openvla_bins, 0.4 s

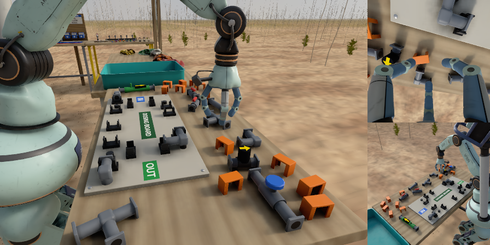R 111 -23 646, -2 90 45, 5 -44 89, 62, tips 0 -39 147, 34 19 147, -34 20 146. Base. Camera 1197, -1 -90 -43

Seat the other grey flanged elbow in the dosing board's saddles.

204 135 141 130 129 130 112 128 128 128 128 128 128 128 128 128 128 128 128
